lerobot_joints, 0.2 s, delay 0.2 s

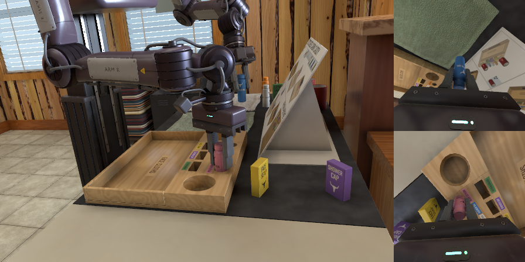R joints 1 -1 -4 91 -36 -92 -35, 437 -151 59, 0 0 -100, -97 25 0, 26. L joints -25 49 1 126 -67 -37 56, 325 233 138, 24 -24 -94, 70 71 0, 26. Torso joints 837. Base. Camera 725 -691 341, -51 80 -33, 86 51 -9
{"right_j1.pos": 0.6, "right_j2.pos": -1.0, "right_j3.pos": -3.7, "right_j4.pos": 91.0, "right_j5.pos": -36.4, "right_j6.pos": -92.0, "right_j7.pos": -35.3, "right_grip.pos": 24, "left_j1.pos": -25.3, "left_j2.pos": 49.0, "left_j3.pos": 1.2, "left_j4.pos": 126.3, "left_j5.pos": -67.2, "left_j6.pos": -37.4, "left_j7.pos": 55.9, "left_grip.pos": 24, "t1.pos": 836.7, "forward.pos": 0.0, "left.pos": 0.0, "turn_left.pos": 0.0}

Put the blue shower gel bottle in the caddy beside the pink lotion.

{"right_j1.pos": 0.5, "right_j2.pos": -0.7, "right_j3.pos": -4.1, "right_j4.pos": 90.8, "right_j5.pos": -36.2, "right_j6.pos": -91.7, "right_j7.pos": -35.1, "right_grip.pos": 38, "left_j1.pos": -25.3, "left_j2.pos": 49.0, "left_j3.pos": 1.3, "left_j4.pos": 126.4, "left_j5.pos": -67.3, "left_j6.pos": -37.4, "left_j7.pos": 56.0, "left_grip.pos": 21, "t1.pos": 836.5, "forward.pos": 0.0, "left.pos": 0.0, "turn_left.pos": 0.0}
